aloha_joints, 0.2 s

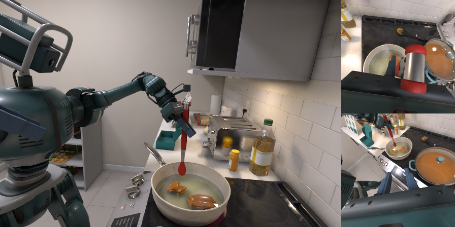R joints 141 74 -107 110 -42 68 -27, 401 -213 369, 31 73 -61, 92 -38 1, 36. L joints 124 48 -109 110 -106 63 68, 561 186 264, 72 -8 -69, -3 -100 9, 13. Torso joints 424. Base. Camera 691 -378 470, -34 91 -24, 93 36 6
[2.168, 0.840, -1.899, 1.916, -1.847, 1.100, 1.194, 0.12, 2.469, 1.289, -1.871, 1.918, -0.724, 1.192, -0.480, 0.32, 0.424, 0.000, 0.000, 0.000]

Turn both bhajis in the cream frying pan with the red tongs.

[2.169, 0.840, -1.899, 1.916, -1.846, 1.101, 1.194, 0.08, 2.469, 1.290, -1.871, 1.918, -0.724, 1.193, -0.480, 0.32, 0.424, 0.000, 0.000, 0.000]
